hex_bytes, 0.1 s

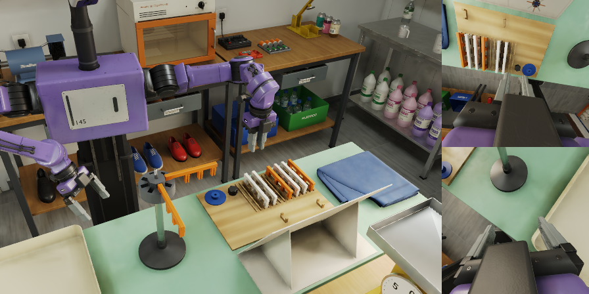R -361 876 848, 53 83 -17, -32 1 -95, 94. L 139 730 990, 0 100 -1, -89 -1 -46, 24. Base. Camera 1006, 2 60 80, 100 -3 0

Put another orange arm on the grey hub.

8008008008008008000007706FD8E6800800800BEF800800800
